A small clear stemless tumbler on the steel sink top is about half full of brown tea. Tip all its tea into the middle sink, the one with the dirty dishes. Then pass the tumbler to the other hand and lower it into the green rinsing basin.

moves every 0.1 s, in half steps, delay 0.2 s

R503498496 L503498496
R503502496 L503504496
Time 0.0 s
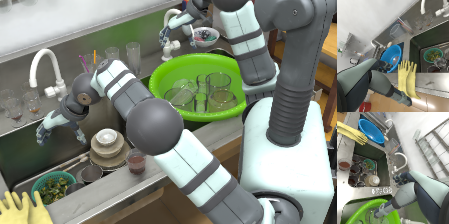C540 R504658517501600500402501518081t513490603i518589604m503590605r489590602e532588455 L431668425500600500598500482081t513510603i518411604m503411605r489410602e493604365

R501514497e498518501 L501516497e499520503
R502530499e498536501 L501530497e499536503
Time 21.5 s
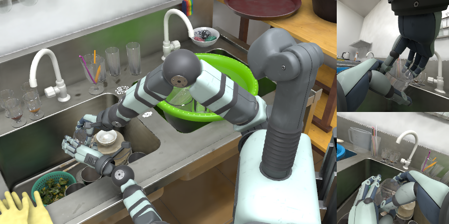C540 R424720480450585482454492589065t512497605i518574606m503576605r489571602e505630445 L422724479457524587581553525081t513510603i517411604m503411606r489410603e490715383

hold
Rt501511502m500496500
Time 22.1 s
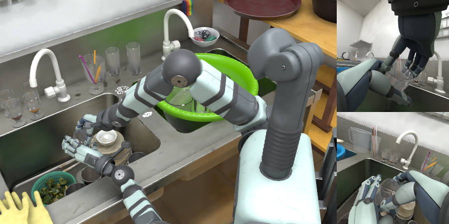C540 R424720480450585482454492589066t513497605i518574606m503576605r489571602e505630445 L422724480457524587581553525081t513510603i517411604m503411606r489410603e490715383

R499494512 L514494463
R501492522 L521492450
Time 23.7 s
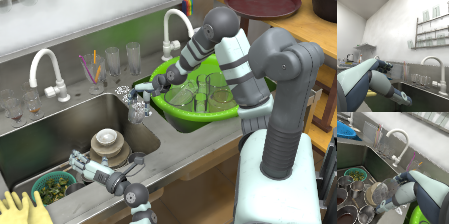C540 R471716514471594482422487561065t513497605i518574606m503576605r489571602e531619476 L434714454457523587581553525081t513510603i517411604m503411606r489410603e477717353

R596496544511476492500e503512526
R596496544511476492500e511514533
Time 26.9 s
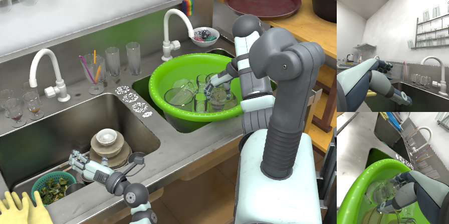C540 R542736547500600499400500503062t513499605i517573606m503574606r490569602e555641508 L434714454457523587581553525081t513510603i517411604m503411606r489410603e477717353

R501526497
R501522497r500499499
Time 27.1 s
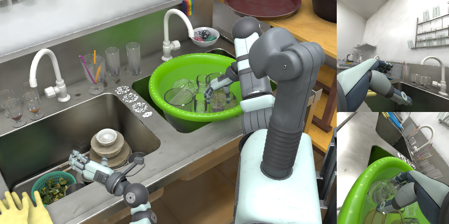C540 R542740547500600500400500503062t513499605i517573606m503574606r490569603e555643510 L434714454457523587581553525081t513510603i517411604m503411606r489410603e477717353

R502516499
R502510499
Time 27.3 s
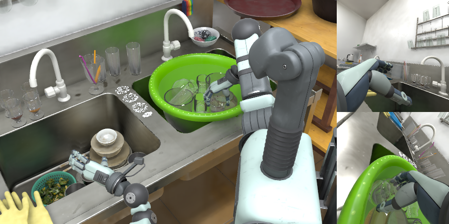C540 R542743547500600500400500503062t513499605i517573606m503574606r490569603e555645511 L434715454457523587581553525081t513510603i517411604m503411606r489410603e477717353

R501504497
hold
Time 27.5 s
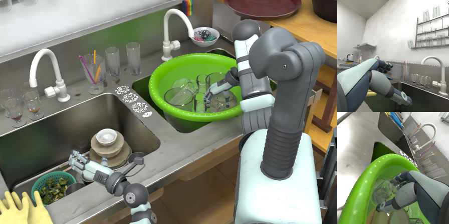C540 R542744547500600500400500503062t513499605i517573606m503574606r490569602e555647512 L434715454457523587581553525081t513510603i517411604m503411606r489410603e477717353

hold
hold
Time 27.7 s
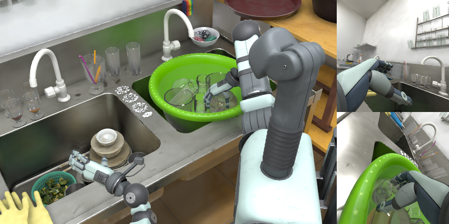C540 R542745547500600500400500503062t513499605i517573606m503574606r490569602e555647512 L434715454457523587581553525081t513510603i517411604m503411606r489410603e477717353

Rt498510501r500498500
hold
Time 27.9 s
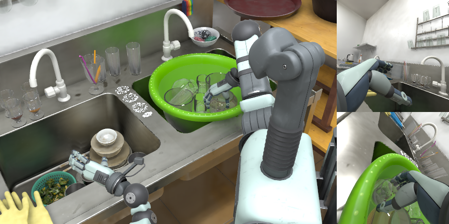C540 R542745547500600500400500503062t513499605i517573606m503574606r490569602e555647512 L434715454457523587581553525081t513510603i517411604m503411606r489410603e477717353

Rt499508501i500494500
Rt500503501i500498500m500499500r500499500
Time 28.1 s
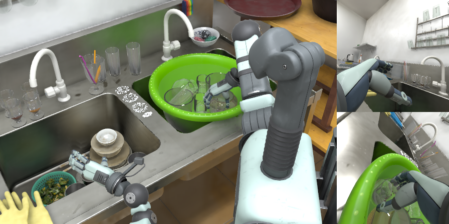C540 R542745547500600500400500503062t513499605i517573606m503574606r489569602e555647512 L434715454457523587581553525081t513510603i517411604m503411606r489410603e477717353

Rt501500500i500501500m500501500r500501500
Rt501500500
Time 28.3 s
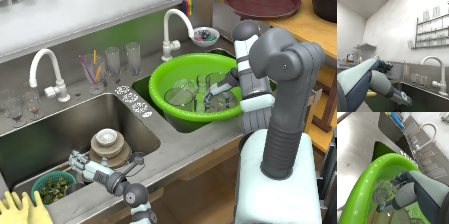C540 R542745547500600500400500503062t512499605i517573606m503574606r489569602e555647512 L434715454457523587581553525081t513510603i517411604m503411606r489410603e477717353

Rt501500500i500501500m500501500r500501500
Ri500501500m500501500r500501500
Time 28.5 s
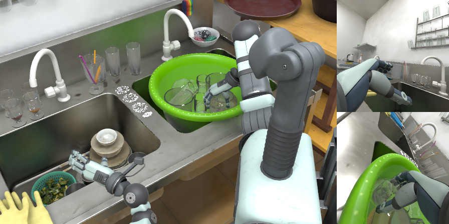C540 R542745547500600500400500503065t513497605i517574606m503575606r489570602e555647512 L434715454457523587581553525081t513510603i517411604m503411606r489410603e477717353

Rt500498500i500503500m500503500r500503500
Rt500494499i500508500m500508500r500508500
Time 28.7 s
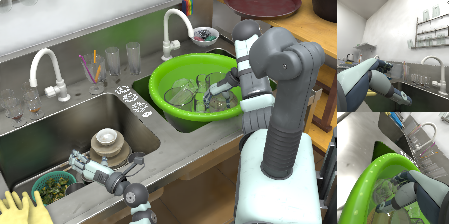C540 R542745547500600500400500503066t513497605i517574606m503576606r489571602e555647512 L434714454457523587581553525081t513510603i517411604m503411606r489410603e477717353

Rt499494499i500510500m500511500r500511500
Ri500508500r500510500
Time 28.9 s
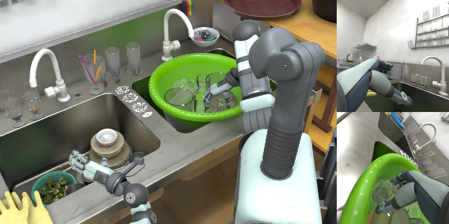C540 R542745547500600500400500503069t513495605i517576606m503578606r489572602e555647512 L434714454457523587581553525081t513510603i517411604m503411606r489410603e477717353

Rt500498499i500504499r500510500
hold
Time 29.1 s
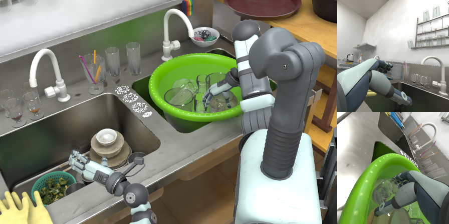C540 R542745547500600500400500503081t513491604i518584606m503585606r489580602e555647512 L434715454457523587581553525081t513510603i517411604m503411606r489410603e477717353

Rt500501500i500502499
hold
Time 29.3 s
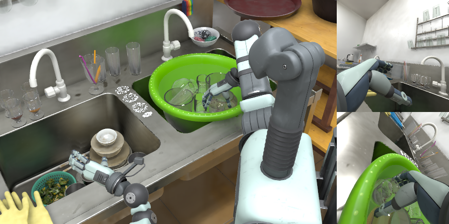C540 R542745547500600500400500503081t513491603i517584606m503588606r489586602e555647512 L434715454457523587581553525081t513510603i517411604m503411606r489410603e477717353

hold
hold
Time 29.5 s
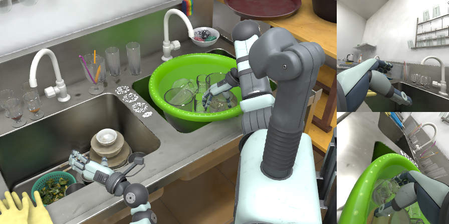C540 R542745547500600500400500503081t513491603i517583606m503588606r489588602e555647512 L434715454457523587581553525081t513510603i517411604m503411606r489410603e477717353

hold
hold
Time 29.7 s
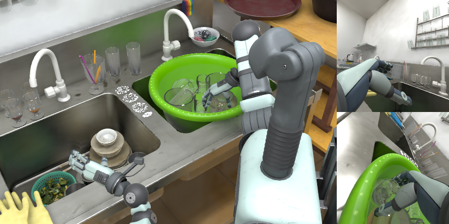C540 R542745547500600500400500503081t513491603i517583606m503588606r489588602e555647512 L434715454457523587581553525081t513510603i517411604m503411606r489410603e477717353

R502494499
R503486496
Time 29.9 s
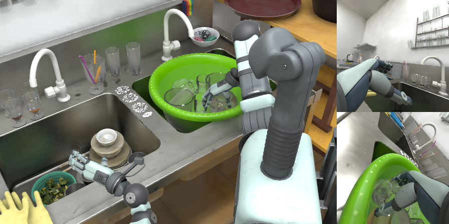C540 R542745547500600500400500503081t513491604i517583606m503588606r489588602e555647512 L434715454457523587581553525081t513510603i517411604m503411606r489410603e477717353

R502474495
R502458492
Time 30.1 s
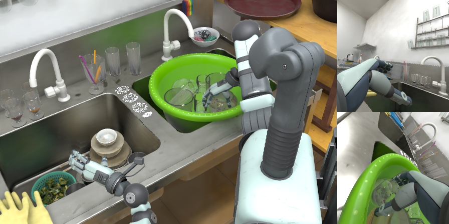C540 R542744547500600500400500503081t513491604i517583606m503588606r489588602e555647512 L434715454457523587581553525081t513510603i517411604m503411606r489410603e477717353

R506444486
R506432474
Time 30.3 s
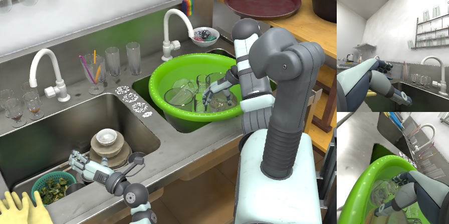C540 R542741547500600500400500503081t513491604i517583606m503588606r489588602e555645511 L434715454457523587581553525081t513510603i517411604m503411606r489410603e477717353

R507424462
R510420451
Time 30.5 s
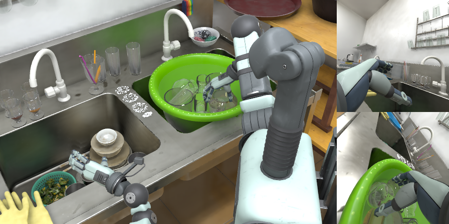C540 R542734545500600500400500503081t513491604i517583606m503588606r489588602e554641509 L434715454457523587581553525081t513510603i517411604m503411606r489410603e477717353

R511422444e493440445
R512432446e506442443
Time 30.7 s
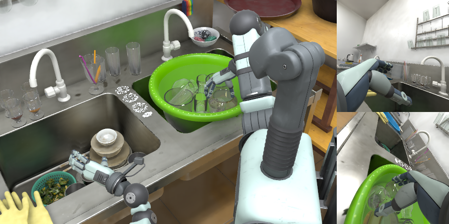C540 R543726541500600500400500503081t513491604i517584606m503588606r489588602e552635504 L434715454457523587581553525081t513510603i517411604m503411606r489410603e477717353

R511444453e503456451
R507462467
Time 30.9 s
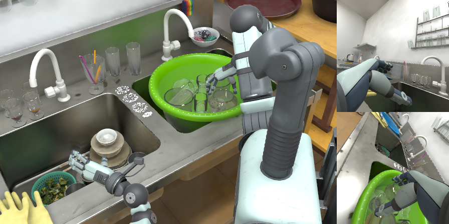C540 R544717535500600500400500503081t513491604i517584606m503588606r489588602e551629498 L434715454457523587581553525081t513510603i517411604m503411606r489410603e477717353

R504478482 L502498499
R502490492
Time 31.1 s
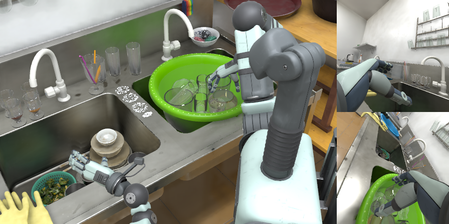C540 R545712530500600500400500503081t513491604i517584606m503588606r489588602e551623492 L434714454457523587581553525081t513510603i517411604m503411606r489410603e477717353

hold
hold
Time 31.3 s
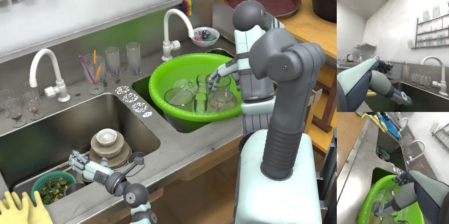C540 R545710529500600500400500503081t513491604i517584606m503588606r489588602e551622490 L434714454457523587581553525081t513510603i517411604m503411606r489410603e477717353

hold
hold
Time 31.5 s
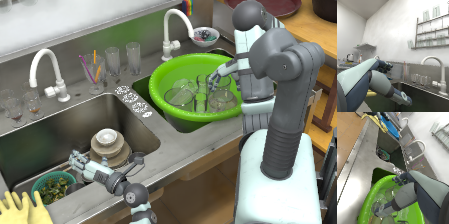C540 R545710529500600500400500503081t513491604i517584606m503588606r489588602e551621490 L434714454457523587581553525081t513510603i517411604m503411606r489410603e477717353

hold
hold
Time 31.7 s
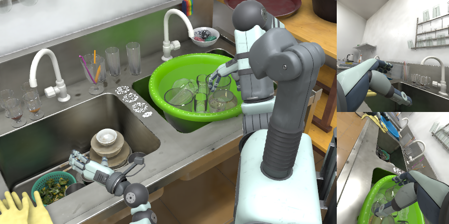C540 R545710529500600500400500503081t513491604i517584606m503588606r489588602e551621490 L434714454457523587581553525081t513510603i517411604m503411606r489410603e477717353

hold
hold
